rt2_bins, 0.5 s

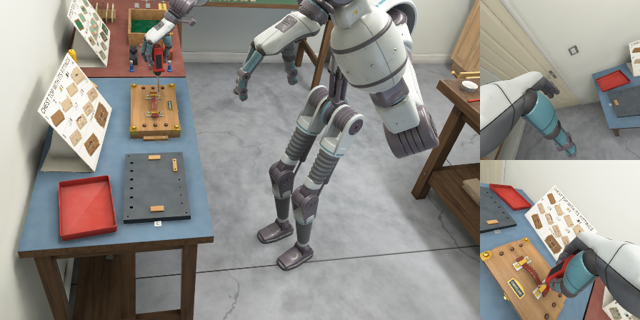R 564 -444 1040, 1 -4 -100, 100 3 1, 35, tips 26 29 153, 29 85 155, 5 84 154. L 645 426 1419, 0 0 -100, -100 0 0, 119, tips 21 14 152, 30 -130 154, 6 -130 154. Base. Camera 1180 1110 1906, -45 -63 -64, -86 51 10

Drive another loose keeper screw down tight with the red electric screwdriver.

0 147 180 129 129 129 69 212 129 128 128 128 128 128 128 128 128 128 128 128 128 128 128 0 128 128 128 128 128 128 128 128 128 128 128 128
